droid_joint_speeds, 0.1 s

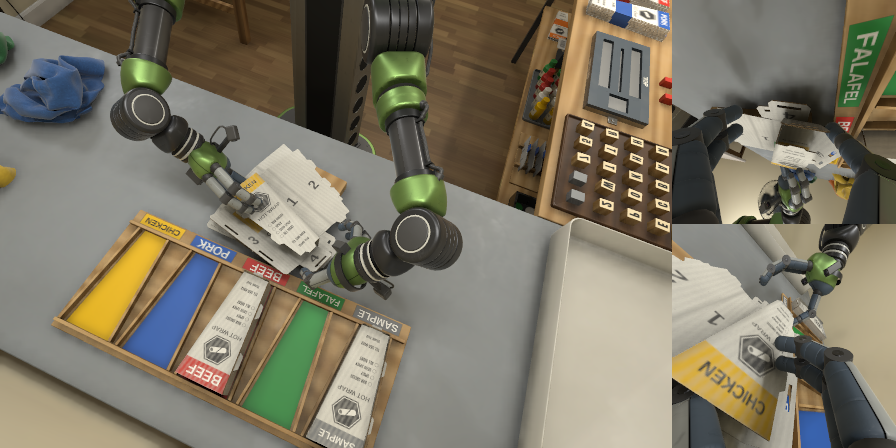R joints -33 35 37 46 -73 -48, 524 282 83, 6 96 -28, 58 19 79, 35, tips 0 -54 145, 12 -1 140, -12 -3 138. L joints 41 24 63 45 -86 143, 504 438 56, -19 -55 -81, 98 -13 -14, 91, tips 0 55 145, 12 -53 147, -12 -54 147. Torso joints 692. Base. Camera 722 564 676, -40 -21 -89, -59 80 7

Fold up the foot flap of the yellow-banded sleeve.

[0.01, -0.01, 0.01, 0.00, -0.01, 0.00, 0.69, 0.000, 0.000, 0.000, 0.000, 0.000, 0.000, 0.000, 0.000, 0.000, 0.12, -0.26, 0.40, -0.02, 0.07, 0.27, 0.30, 0.000, 0.000, 0.000, 0.000, 0.000, 0.000, 0.000, 0.000, 0.000, 0.000, 0.000, 0.000, 0.00]
